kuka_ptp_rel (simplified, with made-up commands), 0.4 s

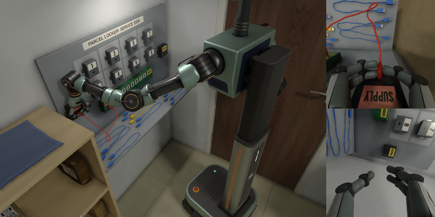R joints -30 11 131 2 -19 -8, 487 -243 1087, 99 8 -14, 11 27 96, 26, tips 0 -22 145, 12 21 147, -12 21 147. L joints 46 46 53 33 -99 -105, 556 630 1076, 14 3 -99, -21 98 0, 8, tips 0 12 130, 12 -13 130, -12 -14 131. Torso joints 828. Base. Camera -458 916 1849, 59 -51 -62, -68 -73 -5

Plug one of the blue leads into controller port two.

R: PTP_REL {A1 -0.16, A2 -0.01, A3 0.13, A4 -0.09, A5 0.07, A6 0.05}
R: GRIP(26.9)
L: PTP_REL {A1 -4.12, A2 3.24, A3 6.42, A4 4.86, A5 -2.59, A6 3.18}
L: GRIP(27.5)
L: SET_thumb({thumb_x 0.0, thumb_y 8.2, thumb_z 0.0})
L: SET_index({index_x 0.0, index_y -5.0, index_z 0.9})
L: SET_middle({middle_x 0.0, middle_y -6.6, middle_z -0.1})
SET_base({forward 0.0, left 0.0, turn_left 0.05})
